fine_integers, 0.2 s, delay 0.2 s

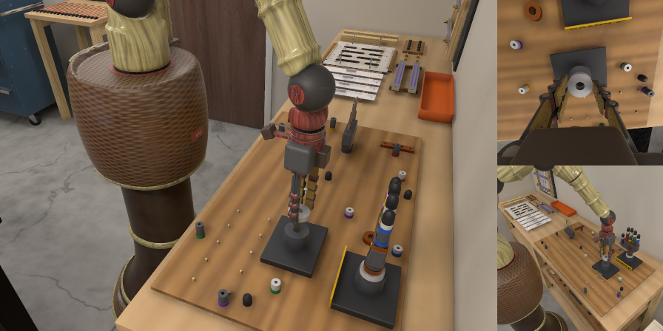R 597 -198 138, 0 0 -100, -2 -100 0, 45. Base. Camera 783 -794 693, -37 72 -58, 89 46 0
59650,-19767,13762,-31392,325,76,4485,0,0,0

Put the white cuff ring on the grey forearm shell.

59546,-19773,12793,-31391,324,55,4107,24,-12,0
